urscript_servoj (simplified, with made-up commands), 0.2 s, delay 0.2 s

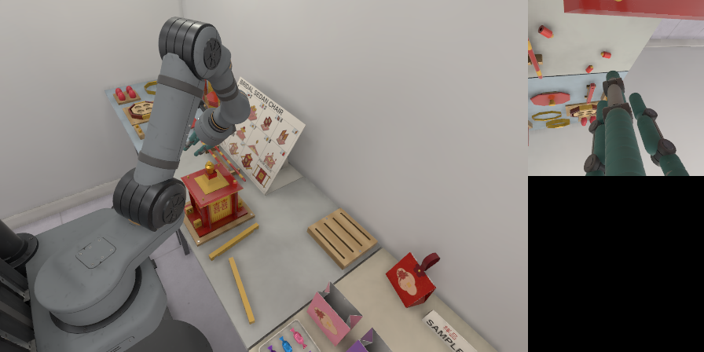R joints -21 -7 31 120 50 53 1, 424 383 914, -23 60 -77, -69 -65 -31, 32. Torso joints 721. Base. Camera 162 -339 1505, 45 56 -70, 80 -59 5
servoj([-0.3645, -0.1194, 0.5374, 2.0910, 0.8771, 0.9169, 0.0185])
rq_move(192)
set_torso([0.721])
set_base([0.000, 0.000, 0.0000])

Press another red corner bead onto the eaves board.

servoj([-0.5129, -0.1611, 0.5656, 1.9830, 0.6954, 0.7216, 0.2261])
